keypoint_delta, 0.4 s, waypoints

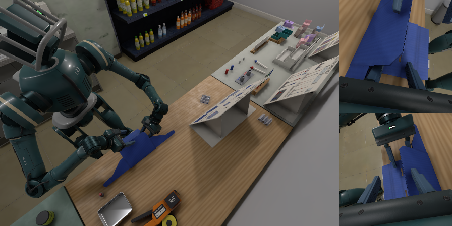R -230 770 378, 50 70 51, 66 8 -75, 70. L -164 848 412, -52 70 -49, -68 0 73, 46. Base. Camera 866, -1 82 57, 100 2 0

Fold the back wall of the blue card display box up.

R517492482516501481481498521 L499509500501503503501504503
